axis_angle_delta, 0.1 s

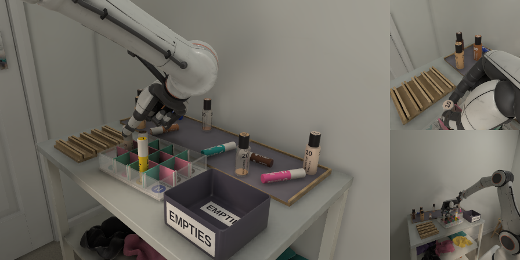R 579 147 900, -33 54 -77, 85 53 1, 6, tips 23 47 177, 23 85 178, 10 64 89, -14 61 79, -31 59 72. Base. Camera 115 -455 1200, 71 60 -38, 65 -76 1

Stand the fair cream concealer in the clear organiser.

position: 0.0 0.0 -0.5; rotation: -0.23 -0.81 -0.54 0.2; gripper: 0.0; thumb: 0.0 1.0 -0.3; index: 0.1 -1.0 -0.3; middle: 0.0 0.0 0.0; ring: 0.0 0.0 0.0; little: 0.1 0.0 0.0
base: 0.0 0.0 0.0
